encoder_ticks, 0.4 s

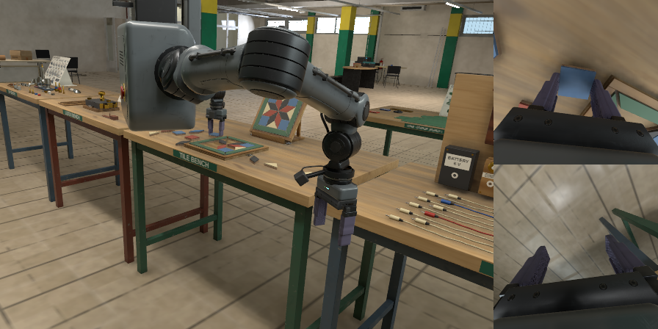R joints -24 101 8 122 -71 0 125, 332 -451 55, 0 0 -100, 0 100 0, 94. L joints 101 74 -123 59 -72 14 -63, 400 701 28, 0 0 -100, 67 -75 0, 52. Torso joints 404. Base. Camera -165 -1126 460, 36 88 -30, 93 -36 5
1774,3192,2139,3436,1240,2044,3469,94,3192,2894,649,2714,1231,2208,1335,52,404,0,0,2048

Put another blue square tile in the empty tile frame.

1775,3192,2138,3436,1240,2044,3469,94,3251,2935,688,2867,1168,2131,1352,43,404,0,0,2048
